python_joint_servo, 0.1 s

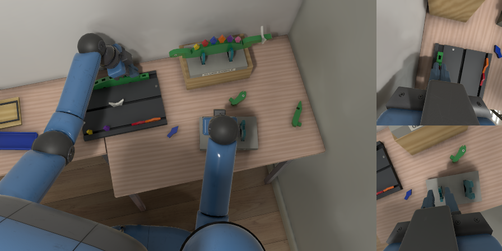R joints 4 -1 116 3 -91 -7, 502 -235 106, 40 3 -92, 6 -100 0, 28. L joints -9 40 49 23 -79 -69, 673 38 73, 11 -41 -91, -97 -26 0, 6. Torso joints 711. Base. Camera 79 -159 1336, 32 1 -95, 5 -100 1
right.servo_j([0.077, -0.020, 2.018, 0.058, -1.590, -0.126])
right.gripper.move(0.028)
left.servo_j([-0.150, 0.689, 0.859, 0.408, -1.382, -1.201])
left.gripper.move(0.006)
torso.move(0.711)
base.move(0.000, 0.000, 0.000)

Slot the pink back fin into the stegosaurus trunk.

right.servo_j([0.077, -0.019, 2.020, 0.058, -1.592, -0.126])
left.servo_j([-0.151, 0.687, 0.862, 0.407, -1.384, -1.199])
left.gripper.move(0.027)
